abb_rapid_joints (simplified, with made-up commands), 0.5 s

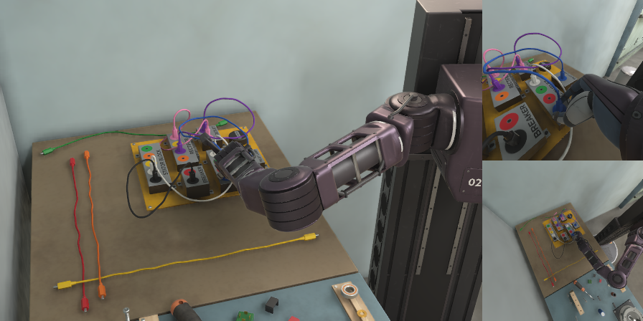R joints 87 44 112 118 -111 -29 96, -111 -511 45, -43 -46 -78, -71 70 -2, 10, tips 12 23 104, 12 56 105, 6 37 62, -8 33 55, -18 33 50. Torso joints 571. Base. Camera 1040 -476 829, -84 0 -55, 1 100 -1
MoveAbsJ [87.3,44.0,111.6,118.4,-111.3,-28.7,96.2], v10, fine, tool0;
g_MoveTo 10.3;
Set_thumb [11.8,23.3,104.4];
Set_index [12.4,55.8,105.2];
Set_middle [5.6,36.6,62.2];
Set_ring [-8.3,33.5,55.1];
Set_little [-18.0,32.7,49.9];
Set_torso [570.8];
Set_base [0.0,0.0,0.0];

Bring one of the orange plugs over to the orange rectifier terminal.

MoveAbsJ [91.2,40.3,101.1,123.2,-113.0,-33.9,91.4], v100, fine, tool0;
g_MoveTo 8.8;
Set_thumb [12.4,23.9,104.4];
Set_index [12.4,54.7,105.2];
Set_middle [5.6,36.6,62.0];
Set_ring [-8.4,33.9,54.9];
Set_little [-17.7,32.7,49.8];
Set_base [-0.1,0.0,0.0];
